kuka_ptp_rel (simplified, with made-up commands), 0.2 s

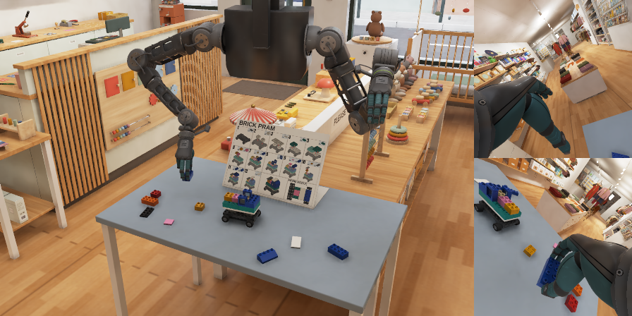R joints -6 74 -57 130 -16 -48 83, 285 -262 114, 3 -1 -100, 99 16 2, 57, tips 15 11 124, 24 83 125, 6 83 125, -10 41 57. L joints 2 26 36 135 44 -90 -4, 449 437 466, 34 -1 -94, -94 0 -34, 96, tips 15 12 123, 21 -106 124, 4 -106 125, -13 -107 122. Torso joints 522. Base. Camera 1817 448 959, -86 -28 -42, -30 95 -2

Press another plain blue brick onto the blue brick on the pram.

R: PTP_REL {A1 2.52, A2 -7.68, A3 0.00, A4 2.17, A5 2.03, A6 -9.73, A7 -5.63}
R: GRIP(42.5)
L: PTP_REL {A1 0.03, A2 -0.01, A3 -0.07, A4 -0.01, A5 -0.04, A6 0.03, A7 0.04}
